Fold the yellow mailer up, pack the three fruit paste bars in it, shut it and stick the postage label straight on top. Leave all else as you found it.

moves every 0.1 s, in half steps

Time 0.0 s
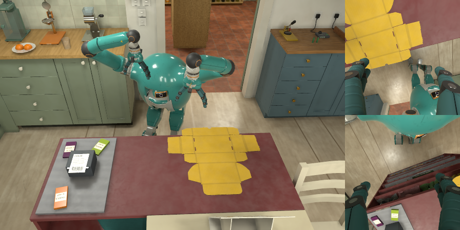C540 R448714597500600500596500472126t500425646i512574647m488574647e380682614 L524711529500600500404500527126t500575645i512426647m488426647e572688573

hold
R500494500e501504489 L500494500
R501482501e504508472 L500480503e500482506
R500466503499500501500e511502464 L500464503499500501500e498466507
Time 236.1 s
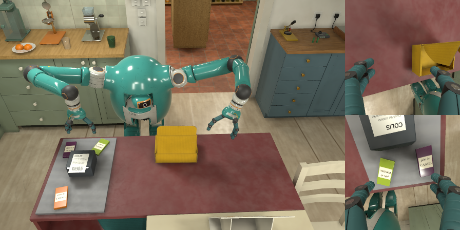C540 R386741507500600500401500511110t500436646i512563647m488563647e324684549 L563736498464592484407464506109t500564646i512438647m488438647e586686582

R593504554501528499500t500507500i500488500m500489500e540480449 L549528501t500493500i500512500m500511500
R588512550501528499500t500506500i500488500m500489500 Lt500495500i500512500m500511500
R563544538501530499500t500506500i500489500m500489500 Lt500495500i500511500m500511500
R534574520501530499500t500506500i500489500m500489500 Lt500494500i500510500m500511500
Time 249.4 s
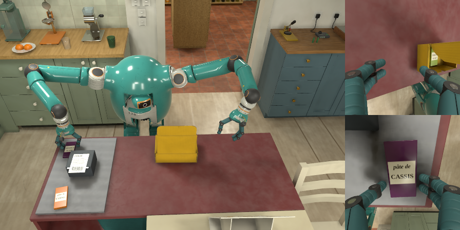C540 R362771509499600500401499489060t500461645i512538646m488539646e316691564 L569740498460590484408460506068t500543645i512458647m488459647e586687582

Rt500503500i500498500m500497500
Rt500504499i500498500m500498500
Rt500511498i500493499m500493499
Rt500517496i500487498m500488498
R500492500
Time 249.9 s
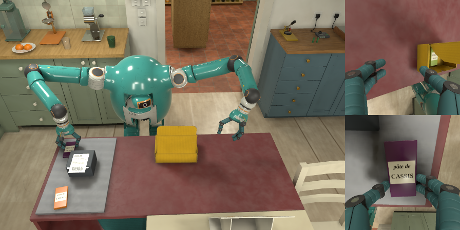C540 R362771509500600500401500489050t500467645i512534647m488534646e316691564 L569739498460590484408460506068t500543645i512458647m488459647e586687582

R495456507t500517496i500485497m500486497
R494416514
R497396521
R511400522
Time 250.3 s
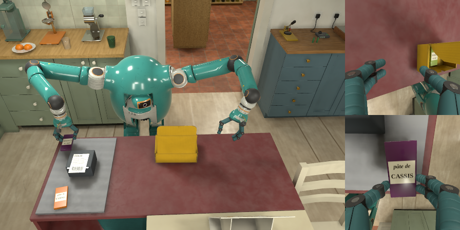C540 R361756511500600500401500489049t500467645i512534647m488534646e315688570 L569739498460590484408460506068t500543645i512458647m488459647e586686582

R546430518
R581460513501502499500
R601484512e520494426
R607496509e528492414
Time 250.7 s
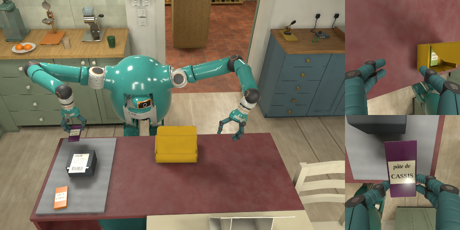C540 R376746515500600500400500490049t500467645i512534647m488533646e318687562 L569739498460590484408460506068t500543645i512458647m488459647e586687582

R607500509500502500500e538490407
R608502511e548492401
R607500509e558490403
R607502509501502499500e568488405
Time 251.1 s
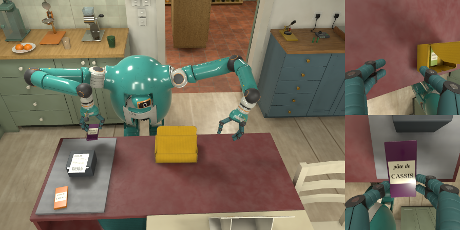C540 R399746517499600499400499491049t500467645i512534647m488533646e328685541 L569739498460590484408460506068t500543645i512458647m488459647e586686582

R607504509
R609500508500502497500
R607500509
R606500510e602488434
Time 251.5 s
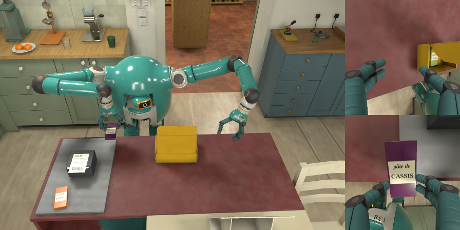C540 R421746518500600500400500493049t500467645i512534647m488533646e347683522 L569739498460590484408460506068t500543645i512458647m488459647e586686582

R607500509500502500500e607484443
R607502509
R606502508
R604502509500502497500
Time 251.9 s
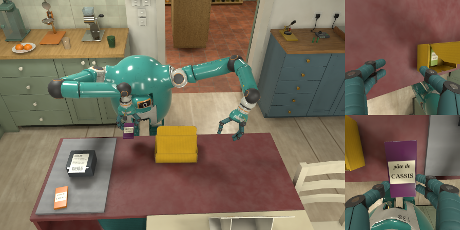C540 R444747520499600500400499493049t500467645i512534647m488533646e371681511 L569740498460590484408460506068t500543645i512458647m488459647e586687582

R604500509
R606500510499502499500e608494489
R606502508500502500500e611494498
R606504505
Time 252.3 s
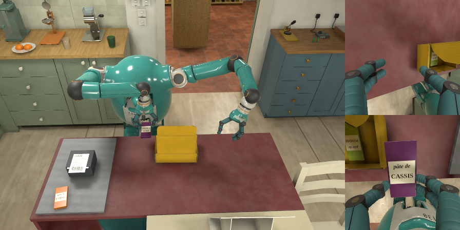C540 R464747522499600500400499495049t500467645i512534647m488533646e394680508 L569739498460590484408460506068t500543645i512458647m488459647e586687582

R606506502499502499500
R605506495
R598510477499502499500
R592516459
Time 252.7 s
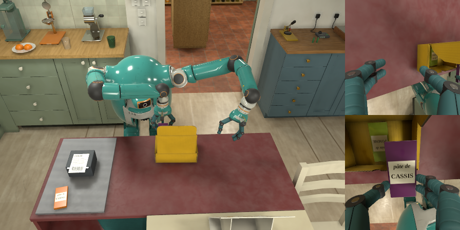C540 R490749521499600500400499497049t500467645i512534647m488533646e416683511 L569739498460590484408460506068t500543645i512458647m488459647e586687582

R582522438500502497500
R568522432
R538514453
R512504481
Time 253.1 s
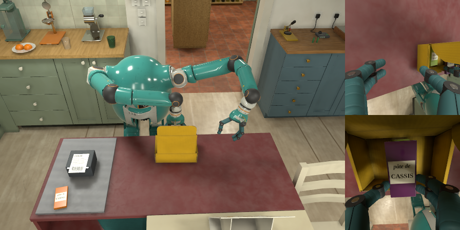C540 R504753509499600501400499498049t500467645i512534647m488533646e430690514 L569740498460590484408460506068t500543645i512458647m488459647e586687582

hold
hold
hold
hold
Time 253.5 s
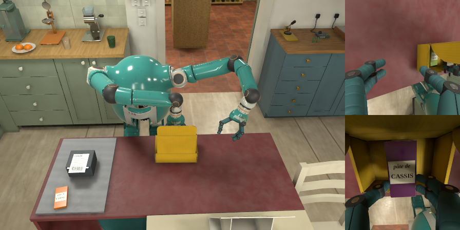C540 R504753509500600500400500497049t500467645i512534647m488533646e429690514 L569739498460590484408460506068t500543645i512458647m488459647e586687582

R499528490
R500558482
R499572484
R500566494
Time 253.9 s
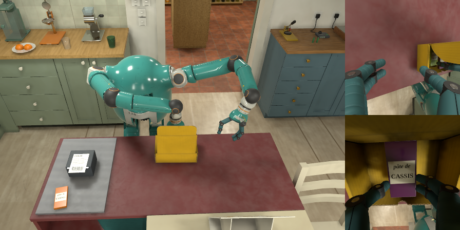C540 R504761506500600501400500498049t500467645i512534647m488533646e430696513 L569739498460590484408460506068t500543645i512458647m488459647e586687582

R500550500
R500532500
R500516500
hold
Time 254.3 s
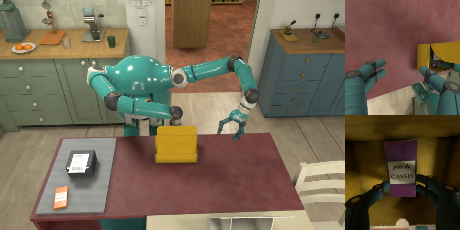C540 R504770506500600500400500497049t500467645i512533646m488533646e430700513 L569739498460590484408460506068t500543645i512458647m488459647e586686582

hold
Rt500513497i500489498m500490498
Rt500504500i500496500m500497500
Rt500499500i500501500m500501500
Rt500498500i500502500m500502500
Rt500497500i500503500m500503500
Rt500496500i500504500m500504500
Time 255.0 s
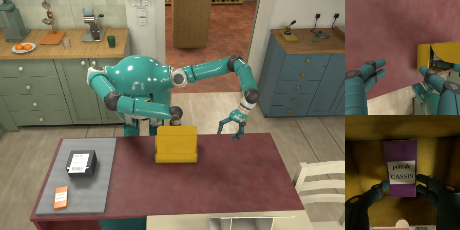C540 R504771506500600500400500497054t500464645i512535647m488535646e430700512 L569740498460590484408460506068t500543645i512458647m488459647e586687582

Rt500493500i500507500m500507500
Rm500505500
hold
hold
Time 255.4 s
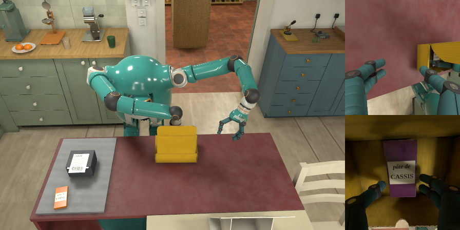C540 R504771506500600500400500497066t500457645i512542647m488541646e430700512 L569739498460590484408460506068t500543645i512458647m488459647e586687582

R500492500m500501500
R500454500
R497414505
R483404523499500501500
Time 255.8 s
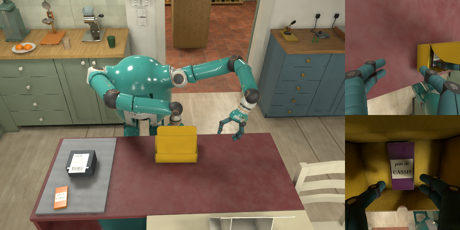C540 R504761507500600500400500497067t500457645i512542647m488541646e429695513 L569739498460590484408460506068t500543645i512458647m488459647e586687582

R465418545
R445446562497498500500e445442493
R428472569497496500500
R410486556497496500500
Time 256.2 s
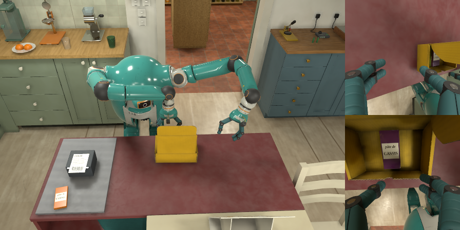C540 R495749516500600498400500496068t500457645i512542647m488541646e418683512 L569739498460590484409460506068t500543645i512458647m488459647e586687582

R399490531499496501500
R394494504500496500500
R394496480499496501500
R399496456499496501500
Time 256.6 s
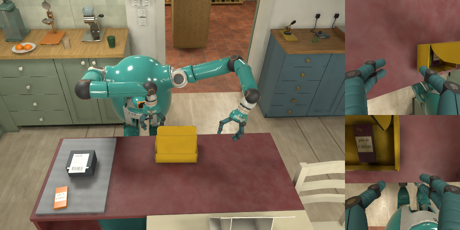C540 R471747520501600495400501493068t500457645i512542647m488542646e397680508 L569739498460590484409460506068t500543645i512458647m488459647e586687582

R409494439499496501500
R413494430497498500500
R415496426496498501500e411506512
R417496424496496501500e421504517
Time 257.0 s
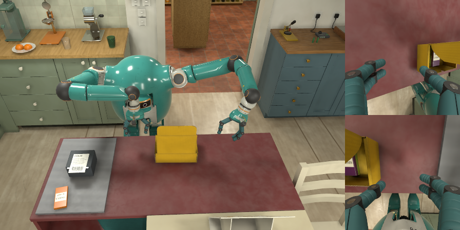C540 R452746506502600493400501491068t500457645i512542647m488542646e376682509 L569739498460590484408460506068t500543645i512458647m488459647e586686582

R417494424496496501500
R418494426497496500500
R418496426497496500500
R418496426496496501500
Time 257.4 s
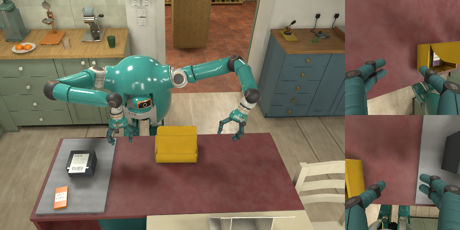C540 R434745490502600492401501487068t500457645i512542647m488542646e360684514 L569739498460590484408460506068t500543645i512458647m488459647e586686582

R418494426496498501500
R418494426496498501500
R418494426496496501500e460506522
R417494424494496500500e471502518
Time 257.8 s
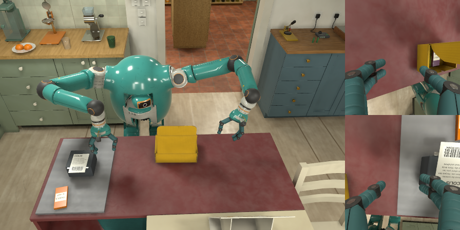C540 R416744474502599489401500485068t500457645i512542647m488542646e350687518 L569739498460590484408460506068t500543645i512458647m488459647e586686582

R418494426
R418496426496498501500
R418496426496496501500
R417494424494496500500
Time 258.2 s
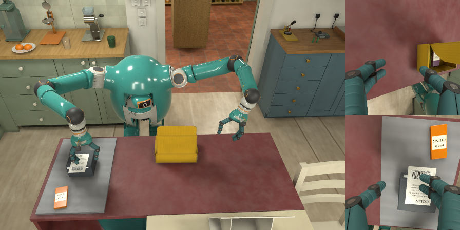C540 R399743458503599487402500483068t500457645i512542647m488542646e346689520 L569739498460590484408460506068t500543645i512458647m488459647e586687582

R418494426494496500500
R418496426496496501500
R418496426496496501500
R419496427
